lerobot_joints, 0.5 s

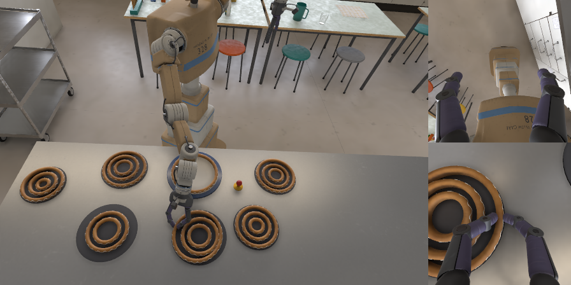R joints 40 38 26 38 23 -59 112, 378 -811 16, 11 -57 -81, -99 -8 -8, 6, tips 0 -10 144, 0 12 146. L joints 155 -15 -146 63 -41 86 -95, 398 71 413, 1 0 -100, 0 -100 0, 126, tips 0 75 146, 0 -74 147. Torso joints 578. Base. Camera 606 -1122 994, -22 60 -77, 90 43 8
{"right_j1.pos": 39.6, "right_j2.pos": 37.9, "right_j3.pos": 25.8, "right_j4.pos": 38.0, "right_j5.pos": 22.7, "right_j6.pos": -58.5, "right_j7.pos": 112.2, "right_grip.pos": 4, "right_thumb_x.pos": 0.0, "right_thumb_y.pos": -10.3, "right_thumb_z.pos": 144.3, "right_index_x.pos": 0.0, "right_index_y.pos": 11.9, "right_index_z.pos": 145.7, "left_j1.pos": 155.1, "left_j2.pos": -15.4, "left_j3.pos": -146.2, "left_j4.pos": 62.7, "left_j5.pos": -41.4, "left_j6.pos": 86.3, "left_j7.pos": -94.6, "left_grip.pos": 100, "left_thumb_x.pos": 0.0, "left_thumb_y.pos": 74.5, "left_thumb_z.pos": 146.0, "left_index_x.pos": 0.0, "left_index_y.pos": -74.1, "left_index_z.pos": 146.5, "t1.pos": 578.1, "forward.pos": 0.0, "left.pos": 0.0, "turn_left.pos": 0.0}

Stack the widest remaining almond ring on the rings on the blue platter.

{"right_j1.pos": 36.3, "right_j2.pos": 36.2, "right_j3.pos": 31.7, "right_j4.pos": 45.8, "right_j5.pos": 22.2, "right_j6.pos": -60.5, "right_j7.pos": 110.5, "right_grip.pos": 0, "right_thumb_x.pos": 0.0, "right_thumb_y.pos": 15.7, "right_thumb_z.pos": 129.3, "right_index_x.pos": 0.0, "right_index_y.pos": -28.9, "right_index_z.pos": 117.0, "left_j1.pos": 155.2, "left_j2.pos": -15.3, "left_j3.pos": -146.1, "left_j4.pos": 62.9, "left_j5.pos": -41.4, "left_j6.pos": 86.2, "left_j7.pos": -94.6, "left_grip.pos": 100, "left_thumb_x.pos": 0.0, "left_thumb_y.pos": 74.5, "left_thumb_z.pos": 146.0, "left_index_x.pos": 0.0, "left_index_y.pos": -74.1, "left_index_z.pos": 146.5, "t1.pos": 578.1, "forward.pos": 0.0, "left.pos": 0.0, "turn_left.pos": 0.0}
